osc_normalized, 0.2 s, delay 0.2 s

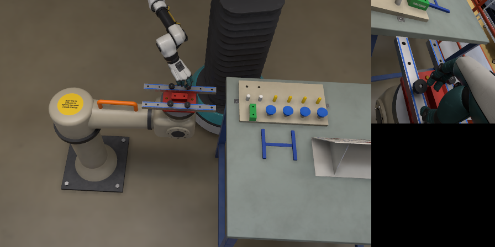R 395 -380 943, 0 -1 -100, 80 60 -1, 36, tips 15 21 124, 24 72 125, 7 72 125, -10 40 66, -21 39 60. Base. Camera 1456 -541 2524, -47 8 -88, 13 99 2

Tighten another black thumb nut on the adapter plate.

[0.011, 0.045, -0.007, -0.005, 0.000, 0.534, 0.25, 0.000, 0.000, 0.000, 0.000, 0.000, 0.000, 0.000, 0.000, 0.000, 0.000, 0.000, 0.000, 0.000, 0.000, 0.000, 0.000, 0.000, 0.000]
